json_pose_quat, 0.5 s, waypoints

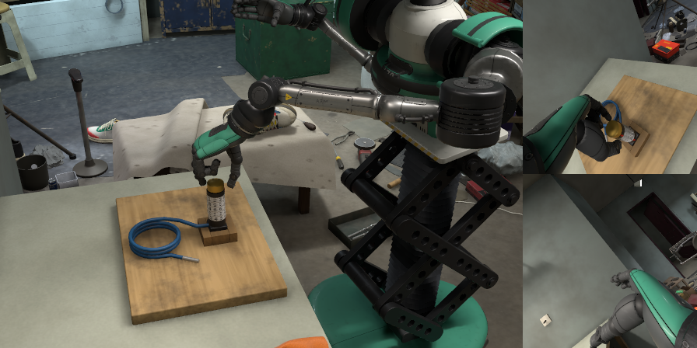R 267 -433 1093, 77 63 0, 59 -72 36, 96, tips 15 -12 123, 21 106 124, 4 106 125, -13 107 122, -28 104 102. L 581 102 953, -1 0 -100, -84 55 1, 25, tips 15 -19 124, 15 -74 125, 6 -44 74, -10 -40 66, -21 -39 59. Base. Camera 920 1068 1583, -35 -78 -52, -91 41 0
{"right": {"position": [0.267, -0.433, 1.093], "rotation": [0.114, -0.613, -0.355, -0.697], "gripper": 0.096, "thumb": [0.015, -0.012, 0.123], "index": [0.021, 0.106, 0.124], "middle": [0.004, 0.106, 0.125], "ring": [-0.013, 0.107, 0.122], "little": [-0.028, 0.104, 0.102]}, "left": {"position": [0.581, 0.102, 0.953], "rotation": [0.005, 0.476, -0.879, -0.004], "gripper": 0.025, "thumb": [0.015, -0.019, 0.124], "index": [0.015, -0.074, 0.125], "middle": [0.006, -0.044, 0.074], "ring": [-0.010, -0.040, 0.066], "little": [-0.021, -0.039, 0.059]}, "base": [0.000, 0.000, 0.000]}

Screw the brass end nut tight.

{"left": {"position": [0.582, 0.103, 0.951], "rotation": [0.003, 0.838, -0.546, -0.005], "thumb": [0.015, -0.020, 0.124], "middle": [0.006, -0.044, 0.075]}, "base": [0.000, 0.000, 0.001]}
